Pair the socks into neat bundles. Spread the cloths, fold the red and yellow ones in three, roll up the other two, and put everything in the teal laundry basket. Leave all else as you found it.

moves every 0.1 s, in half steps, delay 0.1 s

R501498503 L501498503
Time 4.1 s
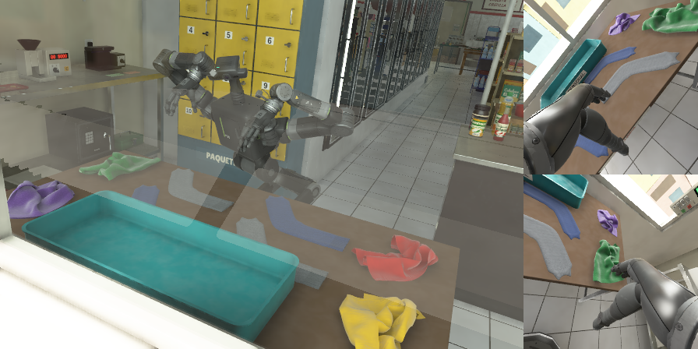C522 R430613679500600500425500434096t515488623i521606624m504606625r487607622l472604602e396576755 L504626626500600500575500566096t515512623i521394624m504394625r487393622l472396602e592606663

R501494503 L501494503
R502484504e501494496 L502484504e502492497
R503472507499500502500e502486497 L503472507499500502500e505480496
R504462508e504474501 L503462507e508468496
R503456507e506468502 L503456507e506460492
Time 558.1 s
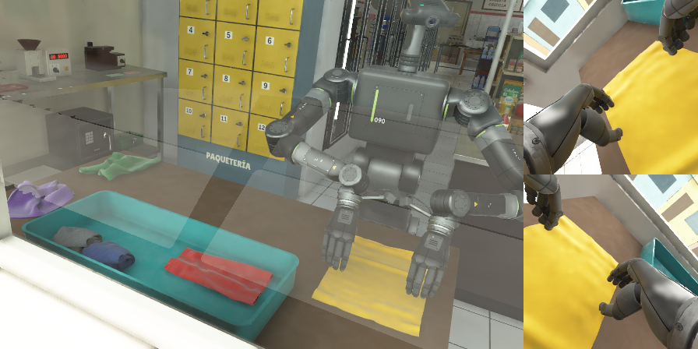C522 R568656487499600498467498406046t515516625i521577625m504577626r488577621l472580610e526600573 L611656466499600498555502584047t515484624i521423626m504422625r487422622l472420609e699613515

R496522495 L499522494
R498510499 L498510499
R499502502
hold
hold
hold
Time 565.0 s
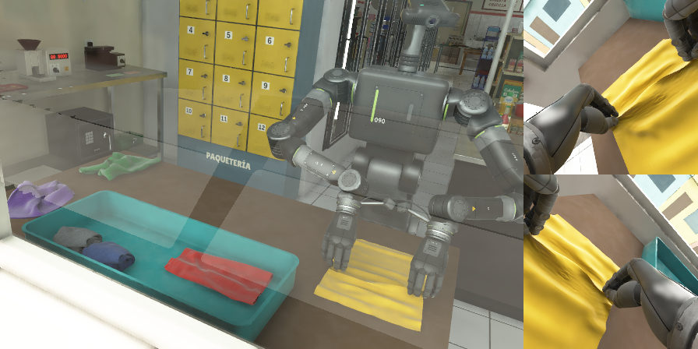C522 R568657486499600498466497406000t514546623i522549625m505546625r488547622l473549609e527602573 L610657465499600498554502584000t515461625i521450626m505453626r487453621l472451609e697614516

R499472502t505530483 L498474503
R498480503t504521490i497486493m500495496r500502500l500501500 L499480502
R499484502t502508497i498494497m499500498r500504500l500504500 L499484502
Rt502510496i497494497
Rt504525487i495485493m500494496 L498494503
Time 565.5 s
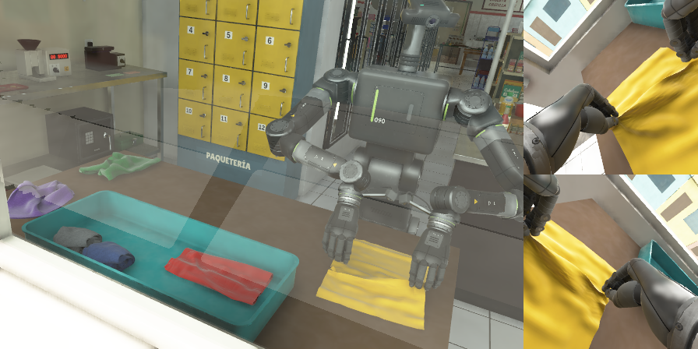C522 R568652485499600498466497406000t515546623i523551625m504548625r488550622l473551609e526599572 L610652465499600498554502584000t515461625i521450626m505453626r487453621l472451609e697612514

Rt503519490i498486494m500496497
Rt502510495i499491496m500498499
Rt501500499i498497499m500501500 L499498502
Rt500495501i498501500m500501501
R499500502t500491501i500503501m499506501r499504500l499505501
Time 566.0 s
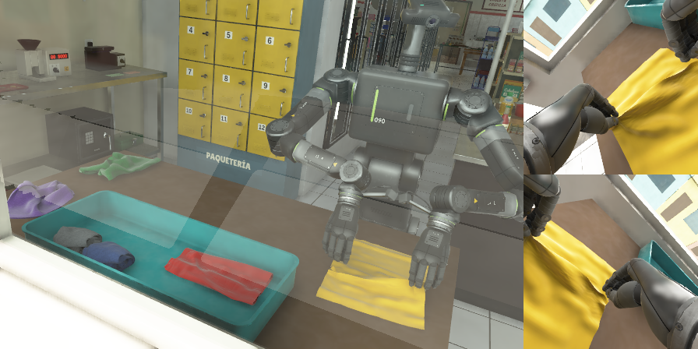C522 R568652485499600498466498406000t514547622i523551626m504550625r488551622l473553609e526599572 L609652465499600498554502584000t515461625i521450626m505453626r487453621l472451609e697612514

R500502500t500484502i500512501m499512501r499511500l499512501
R501506498t500479502i501516502m499516502r500516501l500514500
R502510497i500516501m500513500r501510500
R501512498t500492500i499508499m501508499r500508500l501508500
R501510498m501504499
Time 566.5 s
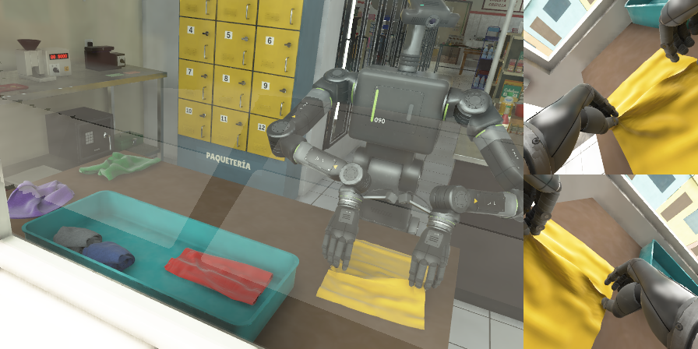C522 R568654484499600498466498406027t514525624i523568627m503566626r488565622l472567609e527600572 L609652465499600498554502584000t515461625i521450626m505453626r487453621l472451609e697612514

R500512500t501500500i499500499
R502512501
R501512503t501501501i499499500
R499510502m500499500e502500497
R499510502e501500498
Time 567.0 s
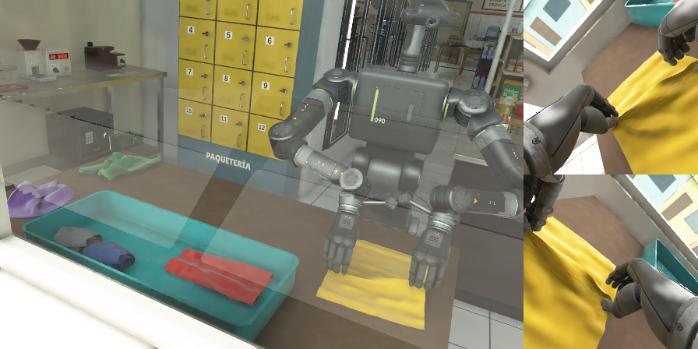C522 R568657484499600498466498406029t515525624i521569626m504569625r487569622l473571610e529601572 L609652465499600498554502584000t515461625i521450626m505453626r487453621l472451609e697612514

R500508500i500500499e503502499
R499508502e503504499
R499504502
hold
R501498503
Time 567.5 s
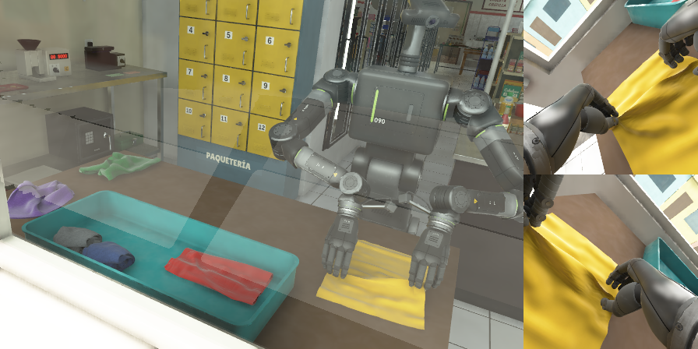C522 R568660484499600498466498406028t515525625i521568625m504568625r487569622l473571610e529602571 L609652465499600498554502584000t515461625i521450626m505453626r487453621l472451609e697613514

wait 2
R499500502
R499506502
R499510502
R501510503
R501510503
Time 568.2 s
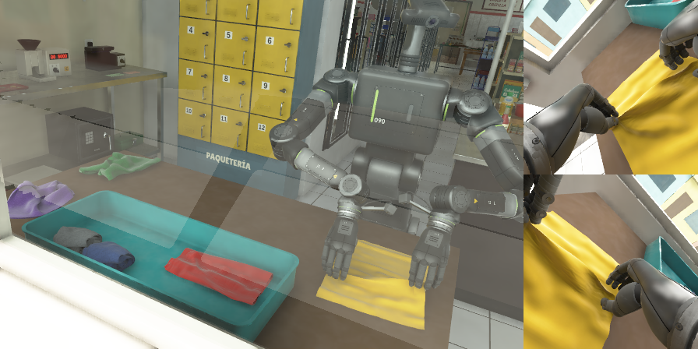C522 R568662484499600498466498406028t515525625i521568625m504568625r487569622l473571610e529602571 L609652465499600498554502584000t515461625i521450626m505453626r487453621l472451609e697613514

R499510504
R498510503
R499510502
R501498503
hold
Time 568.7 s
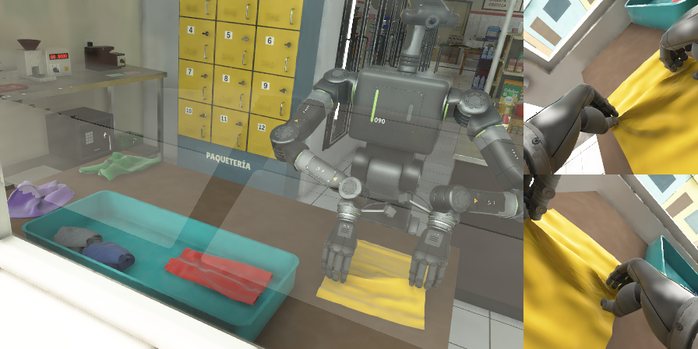C522 R569663484499600498466497406028t515525624i521568625m504568625r487569622l473571610e530604572 L610652465499600498554502584000t515461625i521450626m505453626r487453621l472451609e697613514

hold
R498498503
hold
hold
hold
hold
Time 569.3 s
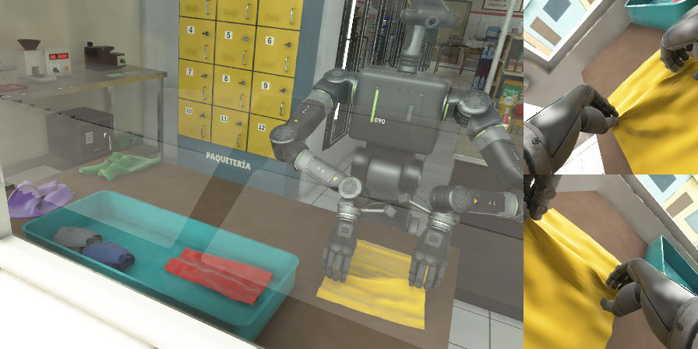C522 R568663484499600498466498406028t515525625i521568625m504568625r487569622l473571610e530604572 L609652465499600498554502584000t515461625i521450626m505453626r487453621l472451609e697613514

R499500502
R499504502
R499506502
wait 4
Rt500505500i500497501m500496500r500495500l500497500
R498504503i500496500m500495500r500494500l500495500
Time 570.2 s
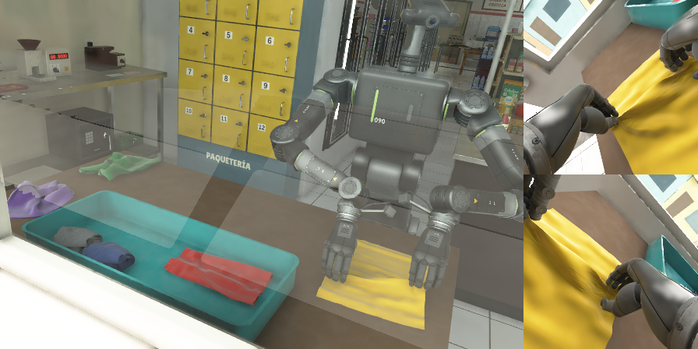C522 R569663484499600498466498406028t515525624i521568625m504568625r487569622l473571610e530604572 L610652465499600498554502584000t515461625i521450626m505453626r487453621l472451609e697613514

Rt500506500i500495500m500495500r500494500l500495500
Rt500505500i500494500m500495500r500494500l500494500
Rt500505500m500495500r500494500l500494500
Rt500505500i500495500m500494500r500494500l500494500
Rt500505500i500494500m500494500r500494499l500494500
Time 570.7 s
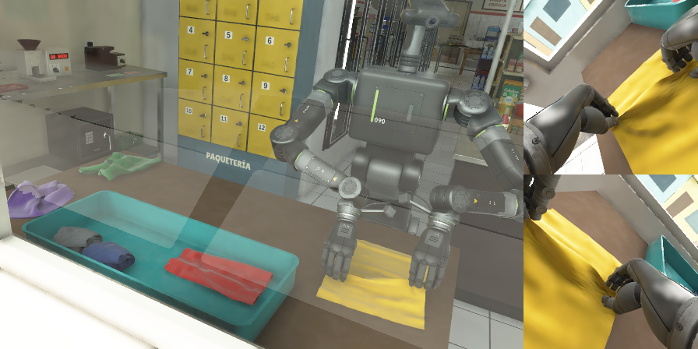C522 R568663484499600498466498406015t515531625i521561626m504560626r487560622l472563610e530604572 L609652465499600498554502584000t515461625i521450626m505453626r487453621l472451609e697613514

Rt500505500i500494500m500494500r500494499l500494499
Rt500506500i500494500m500494500r500494500l500494499
Rt500506500i500493500m500494500r500495500l500494500
Rt501507500i500493499m501494500r500495500
Rt501503499i500493498m501495499l500495500
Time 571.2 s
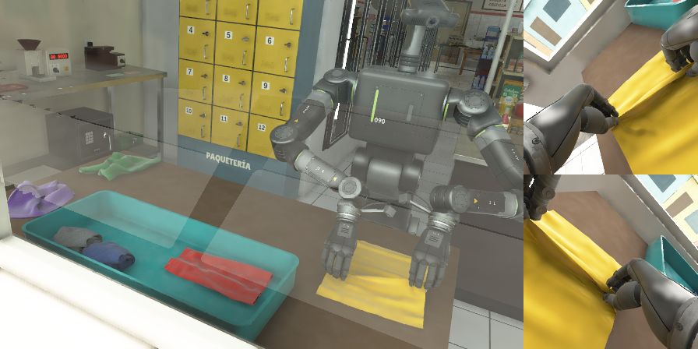C522 R568663484499600498466498406001t514536625i521554626m503552626r487551622l472553609e530604572 L609652465499600498554502584000t515461625i521450626m505453626r487453621l472451609e697613514

R499504504t502515495i499492497m501495498
Rt503530488i498485494m501492495
Rt505541479i497479490m501489493
R499504504
hold
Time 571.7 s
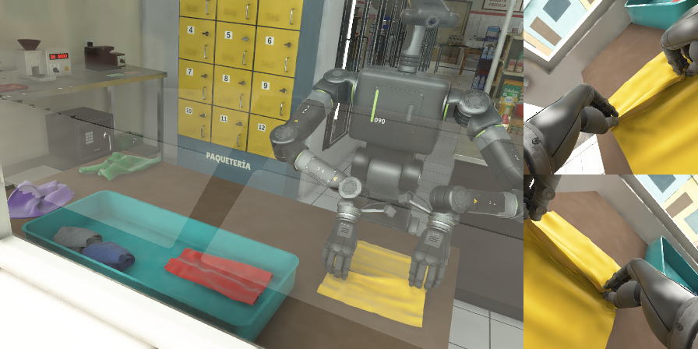C522 R568663484499600497466497406000t516540625i523551626m504549626r487547622l472548609e530604572 L609652465499600498554502584000t515461625i521450626m505453626r487453621l472451609e697613514

Rt505538479i497478489
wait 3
R498506503
hold
hold
R497504505
hold
hold
R498498503
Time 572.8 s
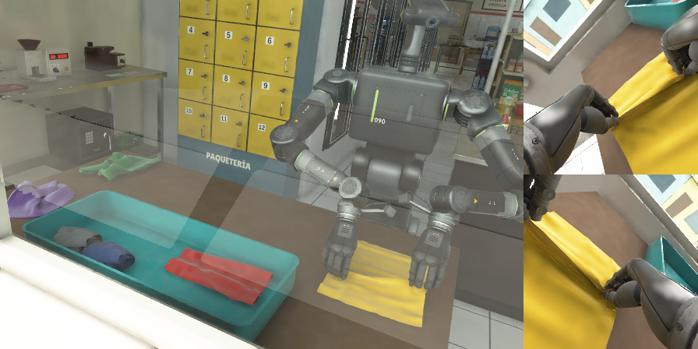C522 R569663484499600497466497406000t515541625i521552626m502547625r487547621l472548609e530604572 L609652465499600498554502584000t515461625i521450626m505453626r487453621l472451609e697613514

R498490506
R498480506
R497470505
R497466505
R497466505
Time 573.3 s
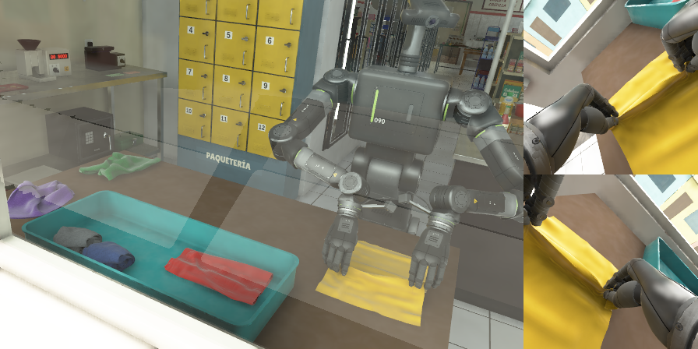C522 R568659484499600498466497406000t515541625i521552626m502547625r487547621l472548609e529603572 L609652465499600498554502584000t515461625i521450626m505453626r487453621l472451609e697613514

R498468503
R498472503
R499480504
R501486503
R499492502
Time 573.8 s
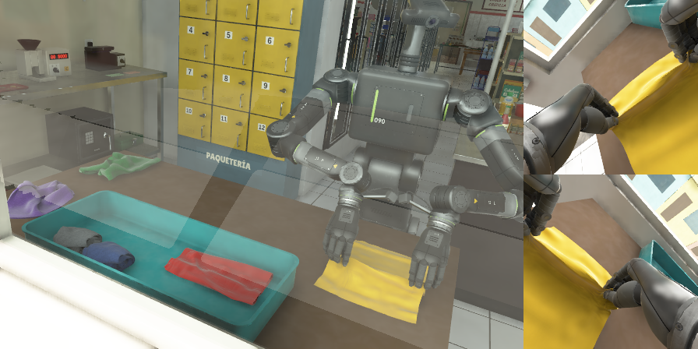C522 R568653485499600498466498406000t515541625i521552626m502547625r487547621l472548609e527600572 L609652465499600498554502584000t515461625i521450626m505453626r487453621l472451609e697613514

R499494502
hold
hold
hold
R499484504 L501482503
R500466507 L499466504
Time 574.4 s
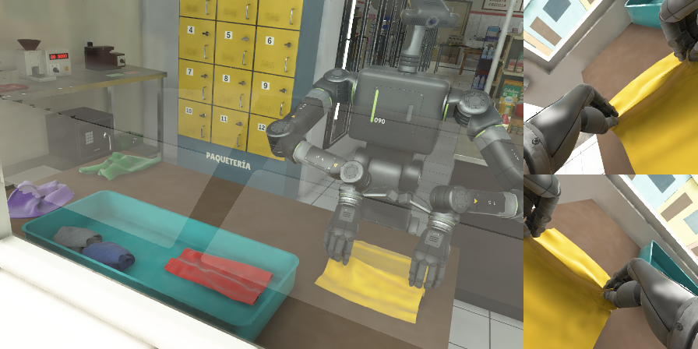C522 R568652485499600498466498406000t515541625i521552626m502547625r487547621l472548609e527600572 L609652465499600498554502584000t515461625i521450626m505453626r487453621l472451609e697613514

R500444507497502501500e486474495 L498444503497502501500
R499432509e485466494 L497432505
R496424509497500501500 L496424507499502502500
R494422508 L496424507499502502500
R496426507497500501500 L494426506496502502500
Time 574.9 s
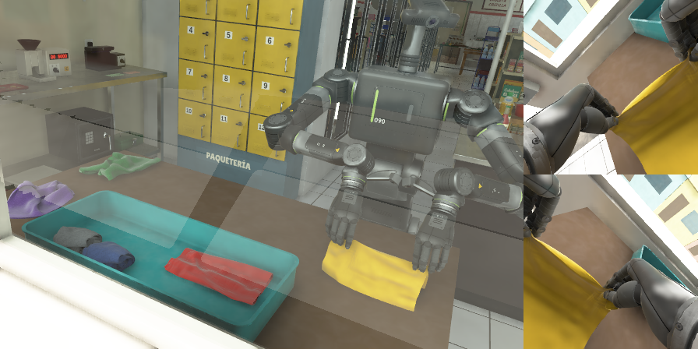C522 R568638486499600496466496406000t515541625i521552626m502547625r487547621l472548609e524593571 L609638465498600497555504584000t515461625i521450626m505453626r487453621l472451609e697608511

R494424506 L492422504
R491426506497500501500 L492424504496502502500
R488422504494500501500e488460497 L488424504496502502500
R486424503493502503500e488460497 L484426502495502504500
R483424500493502503500e489462498 L481424499495502504500
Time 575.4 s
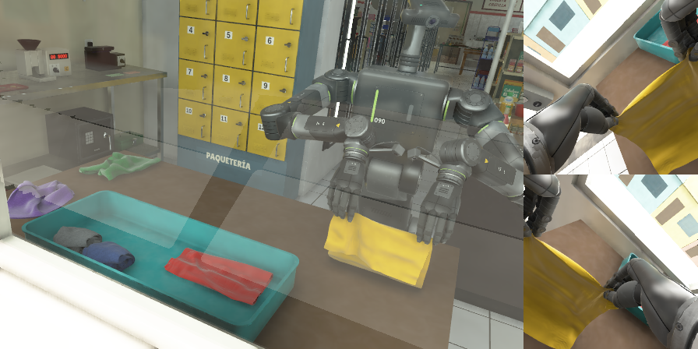C522 R566619487498600493466493406000t515541625i521552626m502547625r487547621l472548609e521585570 L607619466496600494556507583000t515461625i521450626m505453626r487453621l472451609e694602506

R481426499494502501500e492466497 L481426497495500504500
R478426497494502501500e491464499 L477424494495500504500
R476430496493500503500e489464502 L476430493495502504500
R475430495493500503500 L476428493493502503500
R476432493492500504500 L474432492492500504500
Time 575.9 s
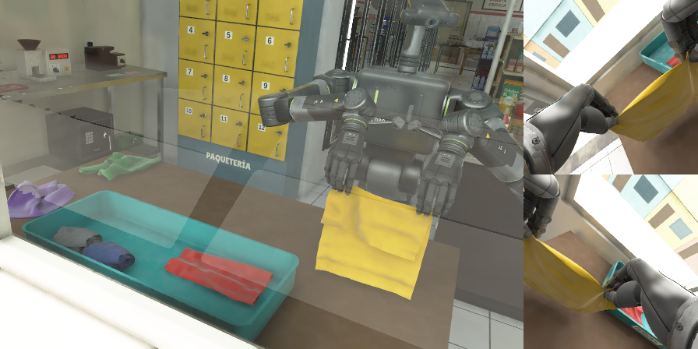C522 R561600485496599488465487407000t515541625i521552626m502547625r487547621l472548609e518575570 L602600464492599489556513582000t515461625i521450626m505453626r487453621l472451609e686595501

R473432489491500503500 L472432488491500506500
R468436486491500503500 L470434484491500506500
R465438484491500503500 L466436482491500506500
R466442482491500503500 L466444482492500504500
R468450483492500502500 L470452484492500504500
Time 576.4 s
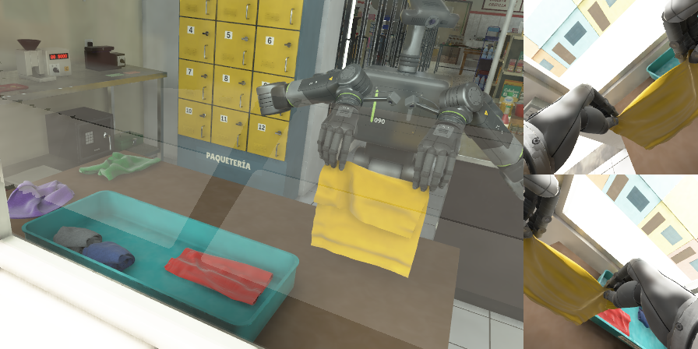C522 R553584481493598480465479409000t515541625i521552626m502547625r487547621l472548609e516568571 L594583460488598483556521580000t515461625i521450626m505453626r487453621l472451609e677587497

R477462487493500503500 L476462489
R484474492 L486474493496500502500
R492486497497500501500 L492486497
R497494501
hold
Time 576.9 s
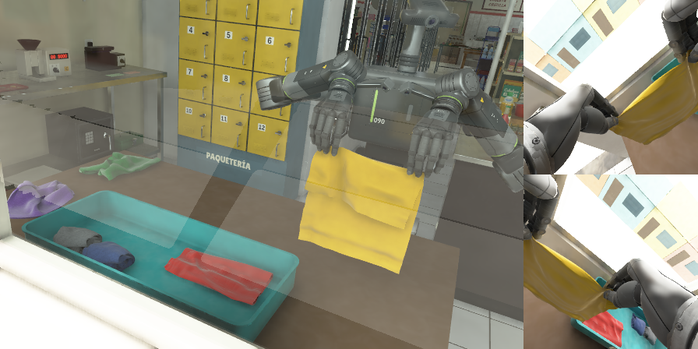C522 R547575478491597476466474410000t515541625i521552626m502547625r487547621l472548609e516564571 L588575456486597479555525579000t515461625i521450626m505453626r487453621l472451609e671583496

hold
hold
hold
hold
hold
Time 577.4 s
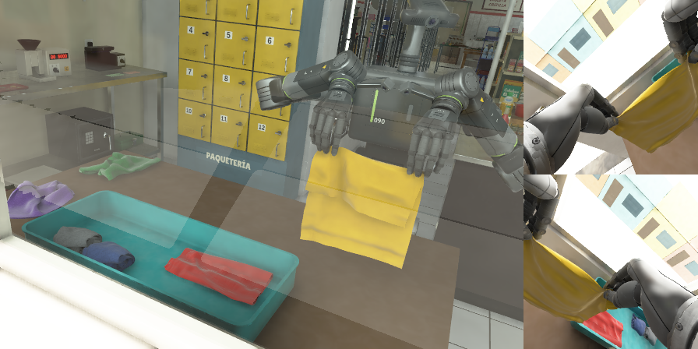C522 R548575478491597476465474410000t515541625i521552626m502547625r487547621l472548609e516564571 L588575456486597479555526579000t515461625i521450626m505453626r487453621l472451609e671583496

hold
hold
hold
hold
hold
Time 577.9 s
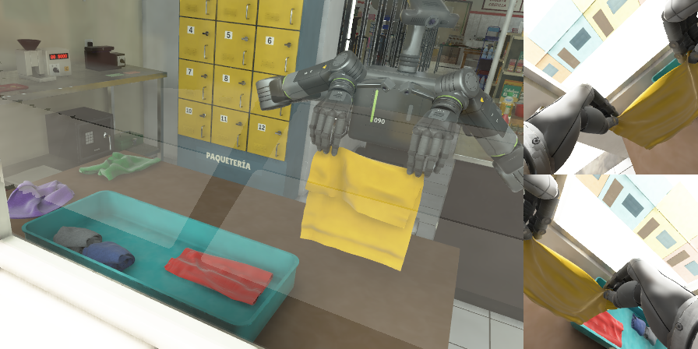C522 R548575478491597476466474410000t515541625i521552626m502547625r487547621l472548609e516564571 L588575456486597479555526579000t515461625i521450626m505453626r487453621l472451609e671583496

hold
hold
hold
hold
hold
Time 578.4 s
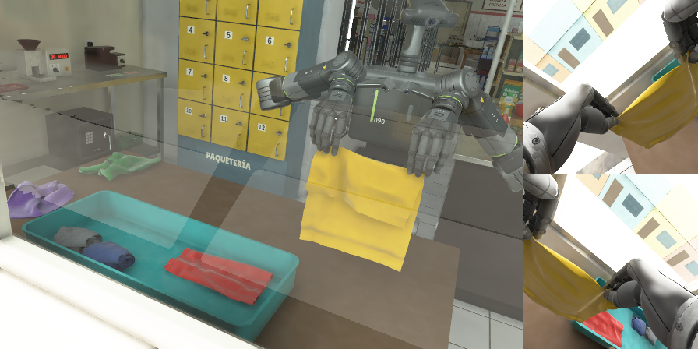C522 R548575478491597476466474410000t515541625i521552626m502547625r487547621l472548609e516564571 L588575456486597479555526579000t515461625i521450626m505453626r487453621l472451609e671583496

hold
hold
hold
hold
hold
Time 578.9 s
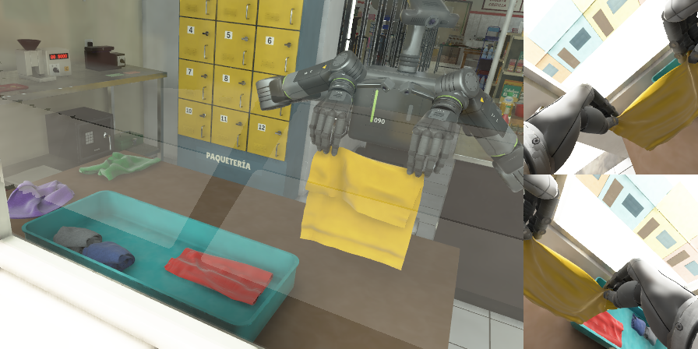C522 R548575478491597476466474410000t515541625i521552626m502547625r487547621l472548609e516564571 L588575456486597479555526579000t515461625i521450626m505453626r487453621l472451609e671583496

hold
hold
hold
hold
hold
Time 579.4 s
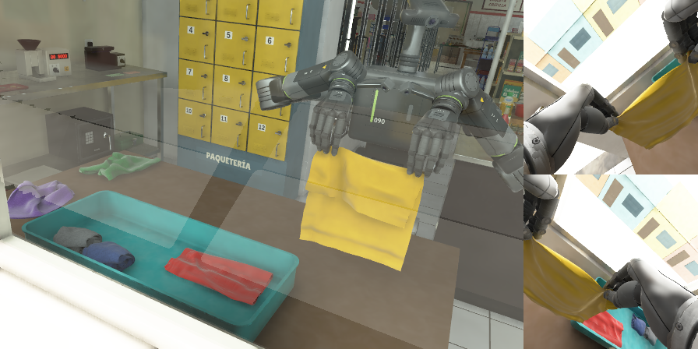C522 R548575478491597476465474410000t515541625i521552626m502547625r487547621l472548609e516564571 L588575456486597479555526579000t515461625i521450626m505453626r487453621l472451609e671583496

hold
hold
hold
B500498500
B501493500
B502486500
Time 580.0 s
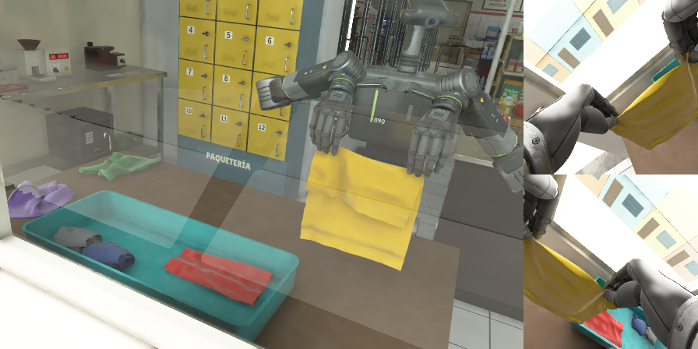C522 R548575478491597476466474410000t515541625i521552626m502547625r487547621l472548609e516564571 L588575456485597479555526579000t515461625i521450626m505453626r487453621l472451609e671583496

L495496504 B502479500
B503472500
B504465500
B504459500
B504454500
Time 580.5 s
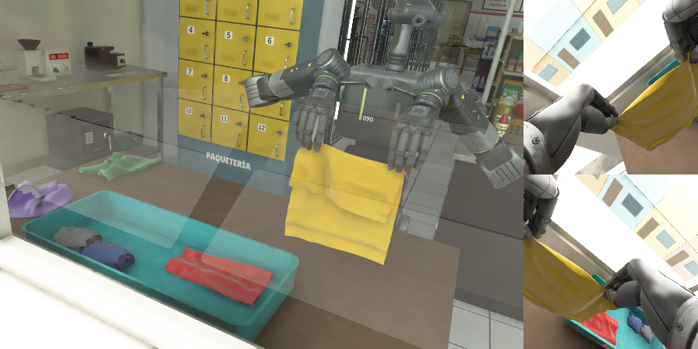C522 R536575482491597476466474410000t515541625i521552626m502547625r487547621l472548609e504565576 L577575461485597479555526579000t515461625i521450626m505453626r487453621l472451609e659582500

B505449500
B506444500
B507440500
B507436500
B507433500
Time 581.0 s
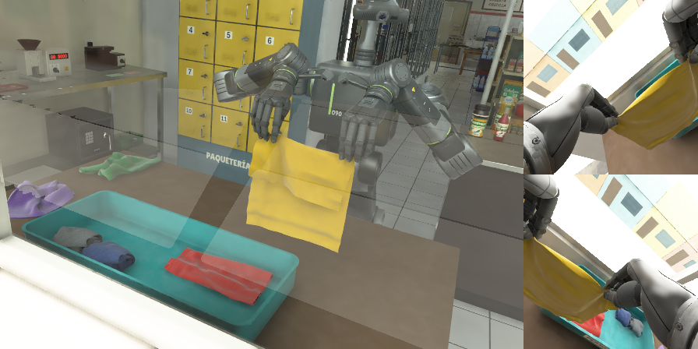C522 R510575493491597476466474410000t515541625i521552626m502547625r487547621l472548609e478565586 L551575471485597479555526579000t515461625i521450626m505453626r487453621l472451609e633582511

B507431500
B508431500
B508430500
B507430500
B507430500
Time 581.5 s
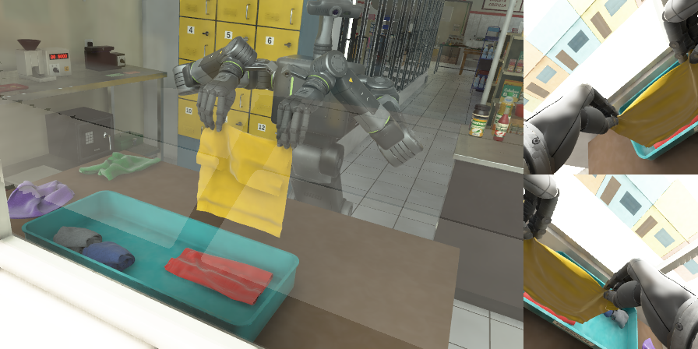C522 R476575506491597476466474410000t515541625i521552626m502547625r487547621l472548609e445564599 L517575485486597479555526579000t515461625i521450626m505453626r487453621l472451609e599583524

B507432500
B507435500
B507438500
B507441500
B506446500
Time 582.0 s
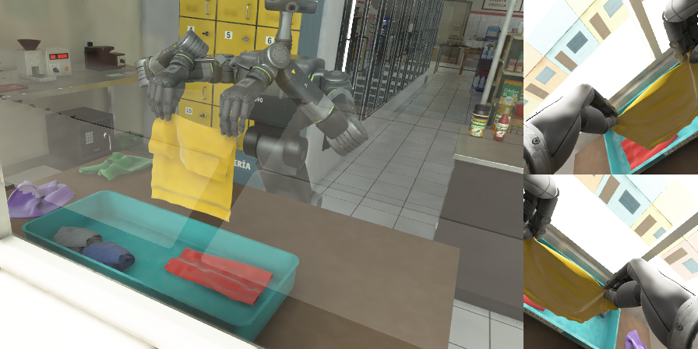C522 R443575520491597476465474410000t515541625i521552626m502547625r487547621l472548609e411564613 L483575499486597479555526579000t515461625i521450626m505453626r487453621l472451609e566583538

B505450500
B504456501
B504462500
B503468500
B503474500
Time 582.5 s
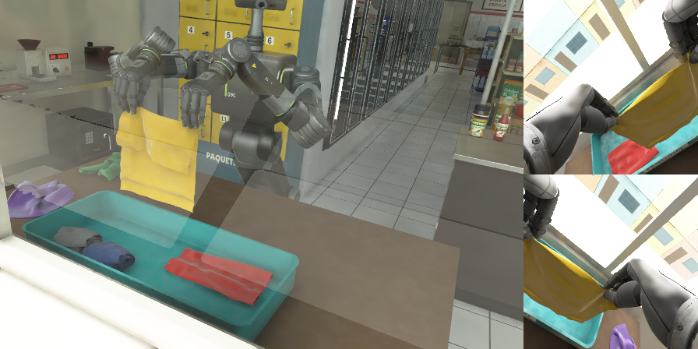C522 R419575530492597475466474410000t515541625i521552626m502547625r487547621l472548609e388564622 L460575508486597479555526579000t515461625i521450626m505453626r487453621l472451609e543583547

B502481500
B501488500
hold
hold
hold
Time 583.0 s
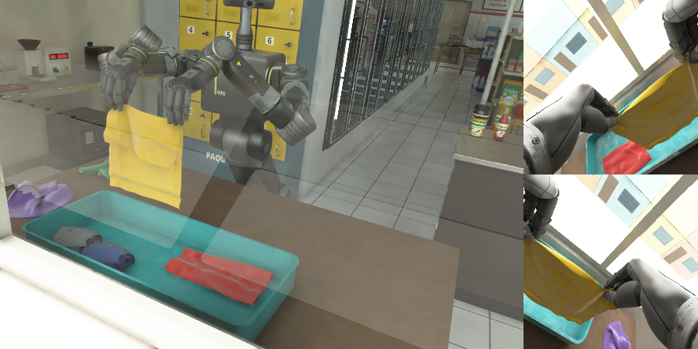C522 R410575533492597476466474410000t515541625i521552626m502547625r487547621l472548609e379564626 L451575511486597479555526579000t515461625i521450626m505453626r487453621l472451609e534583551

hold
hold
hold
hold
hold
